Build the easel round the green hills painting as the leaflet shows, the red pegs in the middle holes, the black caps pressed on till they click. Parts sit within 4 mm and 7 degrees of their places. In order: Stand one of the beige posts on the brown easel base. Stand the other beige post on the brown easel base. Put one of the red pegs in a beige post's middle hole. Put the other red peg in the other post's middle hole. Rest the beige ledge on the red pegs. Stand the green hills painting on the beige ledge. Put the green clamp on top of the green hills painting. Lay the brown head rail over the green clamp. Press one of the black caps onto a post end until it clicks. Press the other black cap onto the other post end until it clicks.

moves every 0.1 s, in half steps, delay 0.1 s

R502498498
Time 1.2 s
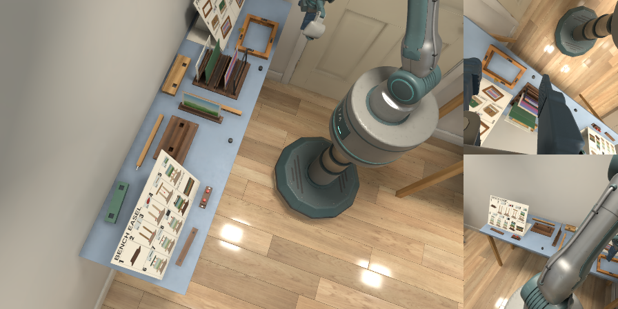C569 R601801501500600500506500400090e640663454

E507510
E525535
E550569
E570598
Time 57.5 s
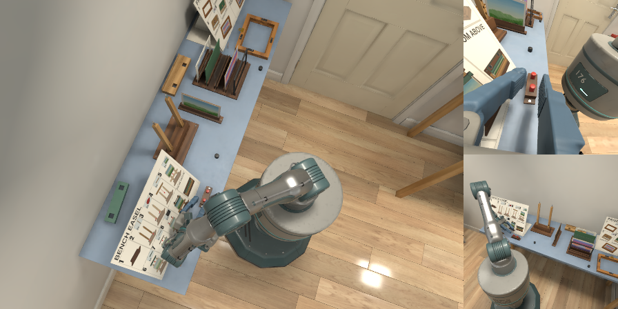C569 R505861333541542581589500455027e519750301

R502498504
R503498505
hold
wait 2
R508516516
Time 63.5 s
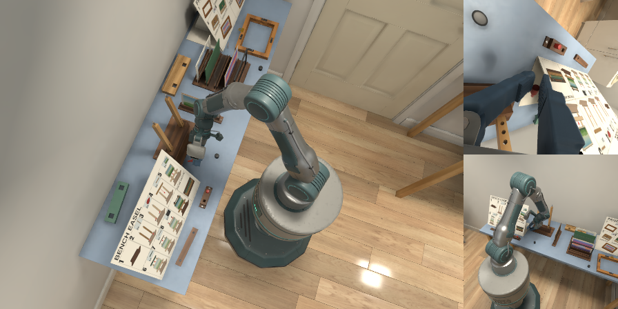C569 R493856370485581443479442422012e545723376

R451498538505538515500
R449496540505538513500
R447498537504532509500
R450500529504522507500
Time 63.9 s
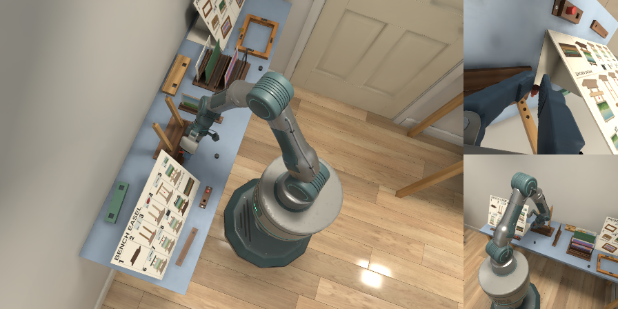C569 R482856379462581454463442428012e546723378

R466502518503512505500
hold
hold
hold
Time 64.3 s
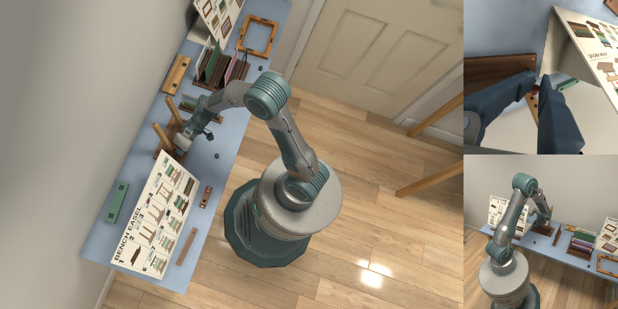C569 R477857381458580457461442429012e545724378

hold
hold
R501496497
R501496494
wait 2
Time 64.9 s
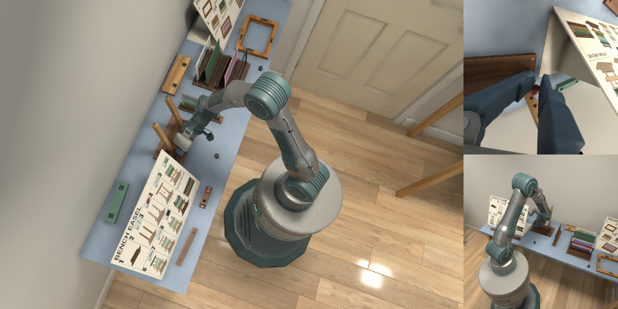C569 R477856381458580457461442429012e545724378

hold
R501500497
R497502499501500504500
R492502503500500507500
R492502503
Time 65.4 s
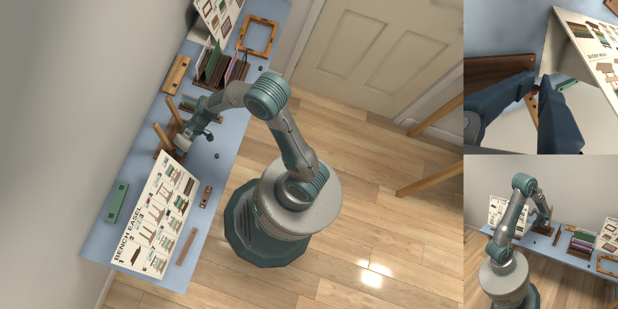C569 R477857381458580457461442429012e545724378

R492500503
R491500501
R489498502
R491500501
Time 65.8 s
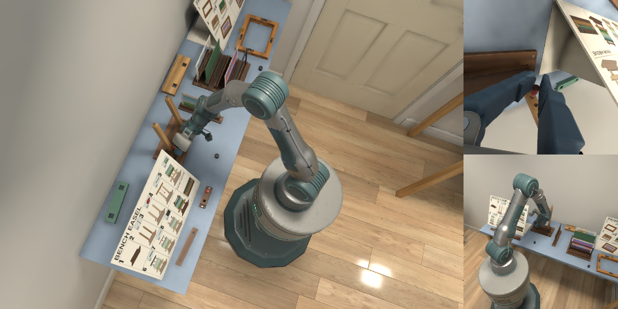C569 R475858382456579457462441429012e544726379

R492500503
R492500503
R489500502
R489500502
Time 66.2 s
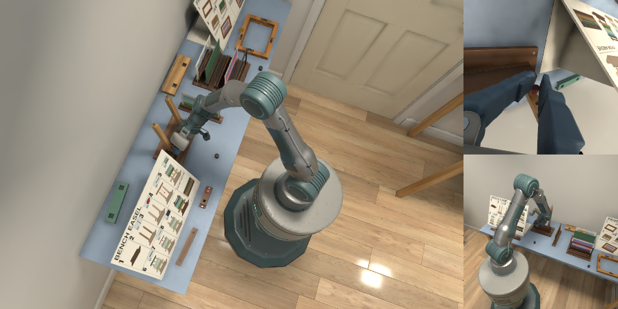C569 R473858383456579457462441429012e542727380

R489500502
R492500503
R492500503
hold
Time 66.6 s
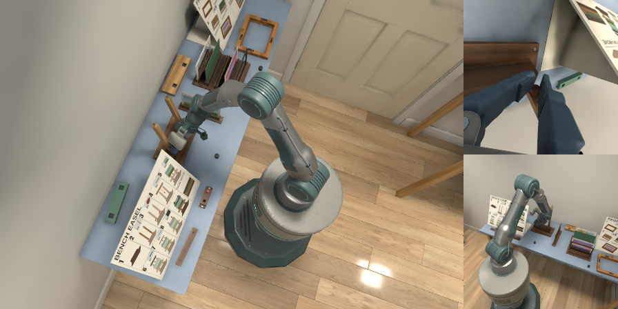C569 R470859383456579457462441429012e541728380

hold
R499498498
R501498497500500500514
hold
hold
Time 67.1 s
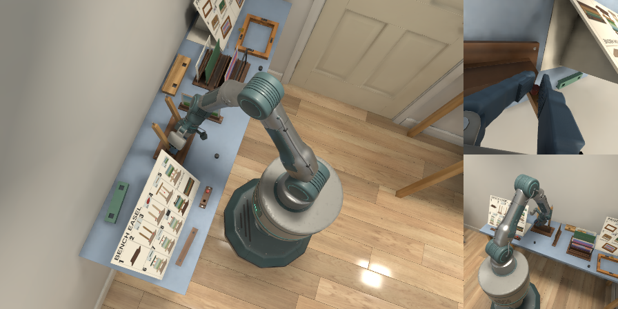C569 R470859383456579457462441429012e541728380

hold
hold
R503496498
R504494495
R515486497
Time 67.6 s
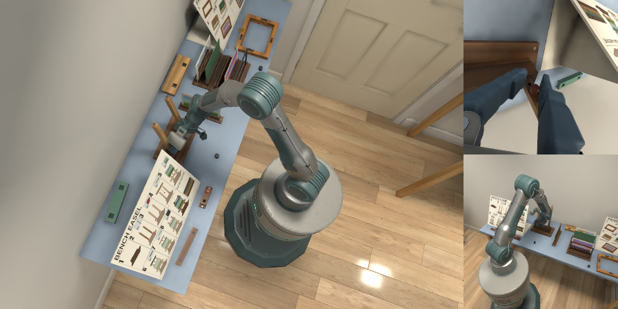C569 R470859383456579457463440429026e541728380

R528476498499500498500
R541472496491508494500
R545478488483514490500
R537488483475520486500
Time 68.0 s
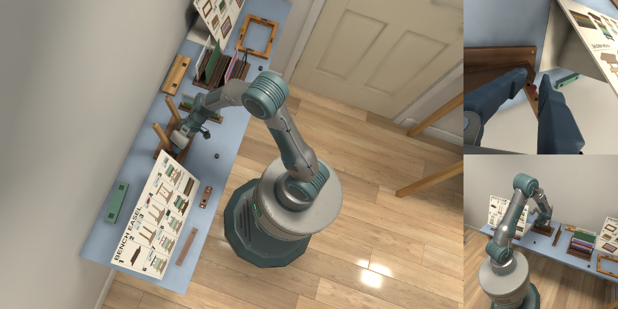C569 R474855383457579456460440431026e545725379

R530498480471522482500
R522502477471522480500
R523504474471522480500
R523504475472522480500
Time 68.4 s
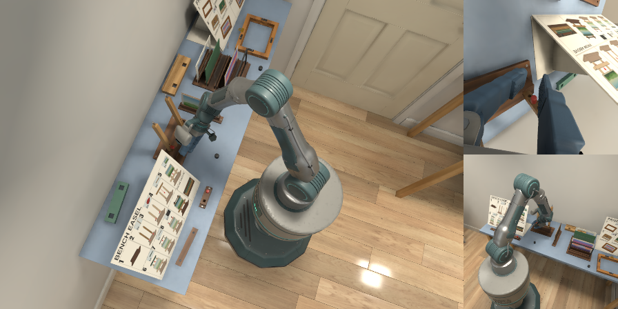C569 R481854379458575448444434450026e546725381

R525506474473522479500
R527506470472522480500
R532506464471520479500
R547506455471520478500
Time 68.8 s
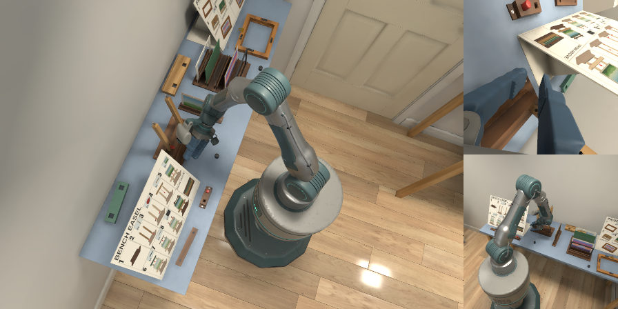C569 R485856374460570441428436473026e545727383

R561504448472520478500
R570502440472522477500
R567500442474520478500
R551498450474520477500
